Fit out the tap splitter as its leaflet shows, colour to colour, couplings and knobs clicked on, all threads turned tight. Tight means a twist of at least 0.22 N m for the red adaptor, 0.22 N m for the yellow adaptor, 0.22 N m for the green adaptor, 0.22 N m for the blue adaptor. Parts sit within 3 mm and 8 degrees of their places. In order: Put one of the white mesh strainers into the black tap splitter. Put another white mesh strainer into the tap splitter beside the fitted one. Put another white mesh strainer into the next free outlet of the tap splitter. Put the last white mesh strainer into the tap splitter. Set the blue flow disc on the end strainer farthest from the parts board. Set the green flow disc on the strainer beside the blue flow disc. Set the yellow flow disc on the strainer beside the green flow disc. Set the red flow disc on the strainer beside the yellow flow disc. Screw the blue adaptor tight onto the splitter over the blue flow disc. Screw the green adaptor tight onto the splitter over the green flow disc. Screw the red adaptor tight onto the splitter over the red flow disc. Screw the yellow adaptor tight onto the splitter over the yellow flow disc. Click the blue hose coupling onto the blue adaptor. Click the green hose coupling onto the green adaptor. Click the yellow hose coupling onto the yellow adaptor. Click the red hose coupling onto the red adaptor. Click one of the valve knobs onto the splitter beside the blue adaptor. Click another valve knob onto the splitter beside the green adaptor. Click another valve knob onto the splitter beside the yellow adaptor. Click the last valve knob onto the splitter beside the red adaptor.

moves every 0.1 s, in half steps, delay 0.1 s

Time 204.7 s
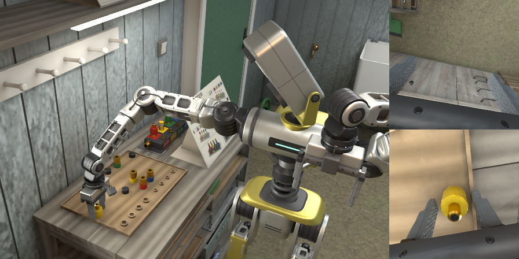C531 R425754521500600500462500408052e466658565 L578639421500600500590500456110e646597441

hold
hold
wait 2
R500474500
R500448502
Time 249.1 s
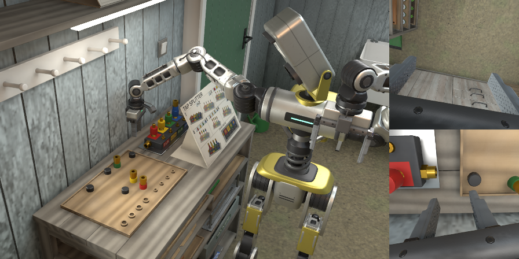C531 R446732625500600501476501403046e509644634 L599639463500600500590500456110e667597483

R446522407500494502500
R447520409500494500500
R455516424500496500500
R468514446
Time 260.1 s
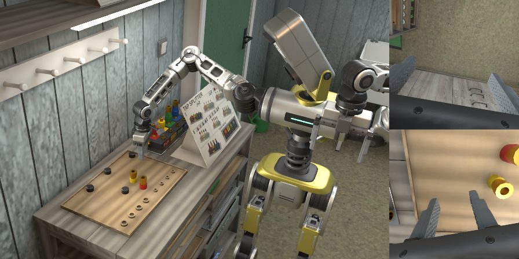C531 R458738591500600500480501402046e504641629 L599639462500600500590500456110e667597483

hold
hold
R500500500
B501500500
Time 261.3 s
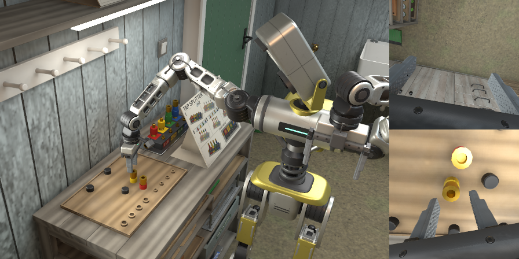C531 R450739572500600500480500402046e495642612 L590639446500600500590500456110e658597467

hold
hold
hold
hold
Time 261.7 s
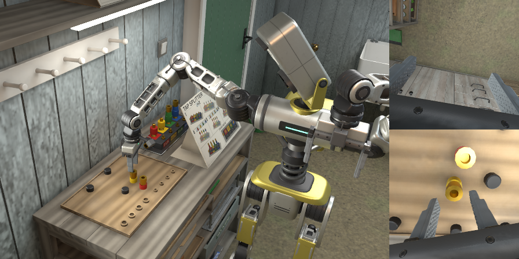C531 R451739573500600500480500402046e495642612 L591639447500600500590500456110e659597467

R502522500
R502546500
R500554500
R500550500
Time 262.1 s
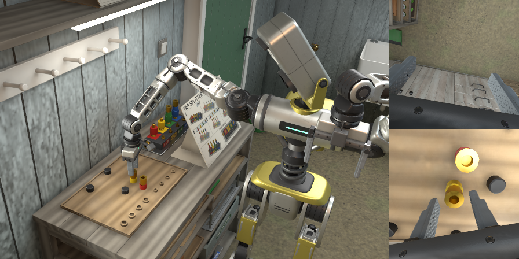C531 R451743573500600500480500402046e493644611 L591639447500600500590500456110e659597467

R500540500
R500530500
R500520500
R500512500
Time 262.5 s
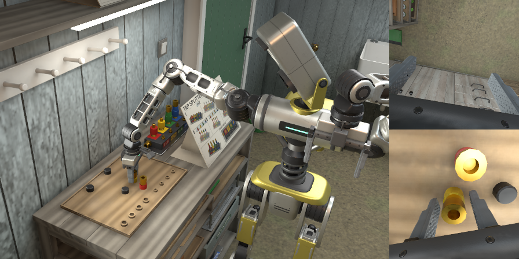C531 R451753573500600500480500402046e489647607 L591639447500600500590500456110e659597467

hold
hold
R500500500500500500470
hold
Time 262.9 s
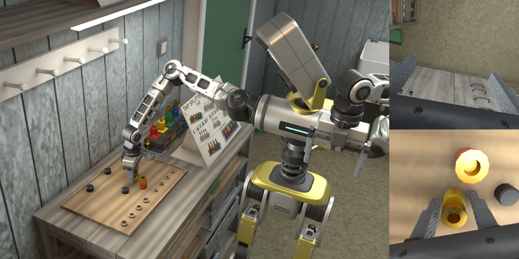C531 R451754573500600500480500402045e489647606 L591639447500600500590500456110e659597467

hold
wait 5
R502500502
hold
hold
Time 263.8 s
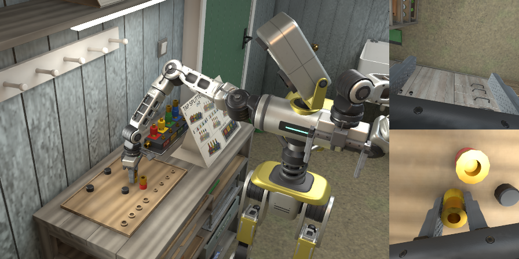C531 R451754573500600500480500402030e489647606 L591639447500600500590500456110e659597467

hold
R500478500
R502452500
R502428502
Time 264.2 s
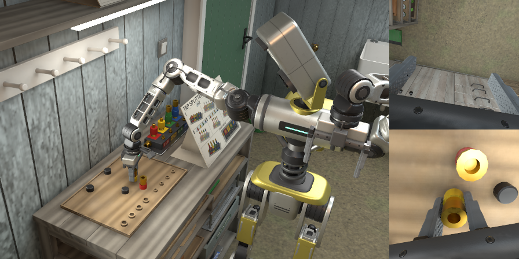C531 R451753573500600500480500402030e490647607 L591639447500600500590500456110e659597467

R502416512
R504434537e545474537
R508460564500502500500e547480537
R511478587500506500500
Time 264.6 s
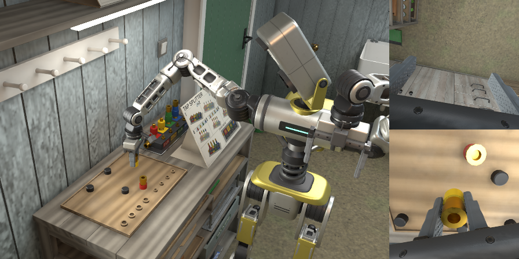C531 R452736579500600500480500402030e498640614 L591639447500600500590500456110e659597467

R513484599500508500500
R515486603500508500500
R517486604500508500500
R519486602500510500500
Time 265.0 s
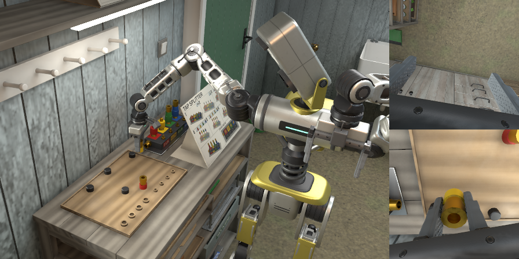C531 R455732601500600500475500403030e509636621 L591639447500600500590500456110e659597467

R521486602502512498500
R525486601502510498500
R527486599500510500500
R529486600500510500500
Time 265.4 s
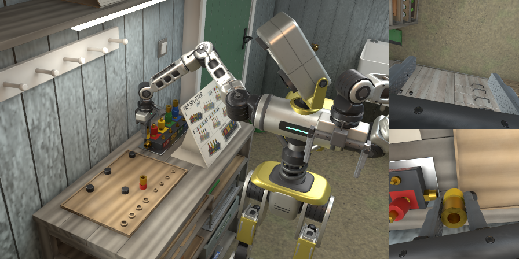C531 R460729623500600500467500406030e519635626 L591639447500600500590500456110e659597467

R529486600500510500500
R531486600500510500500
R531486600502510500500
R530486598502508500500
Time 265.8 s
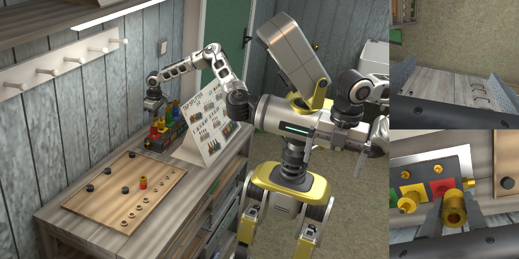C531 R466726645500600500460500408030e527637630 L591639447500600500590500456110e659597467

R528486593500506500500
R524490579
R520494558
R510496530
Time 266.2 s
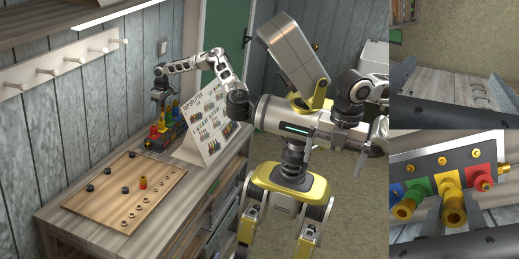C531 R472724664500600499457500410030e531642632 L591638447500600500590500456110e659597467

hold
hold
hold
hold
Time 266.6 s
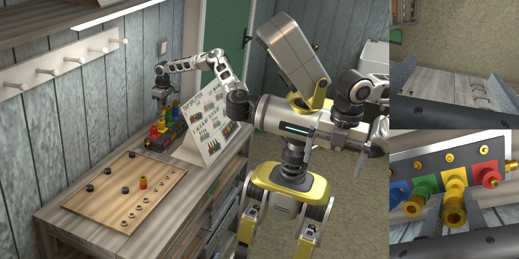C531 R473724666500600500457500410030e531643632 L591639447500600500590500456110e659597467

R496514497
R496528497
R496530499
R498524500
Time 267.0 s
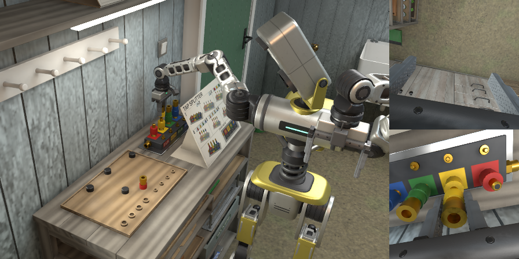C531 R472728666500600500457500410030e530645632 L591639447500600500590500456110e659597467

R500522500
R502526500
R500530500
R500536500
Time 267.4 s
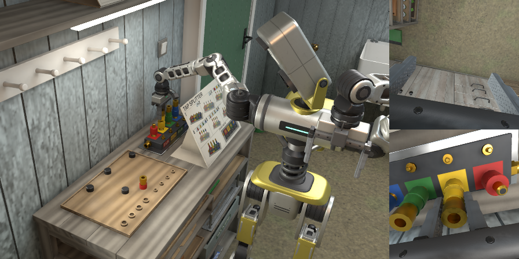C531 R472732666500600500457500410030e530648633 L591639447500600500590500456110e659597467

R500538500
R500548500
R500546500
hold
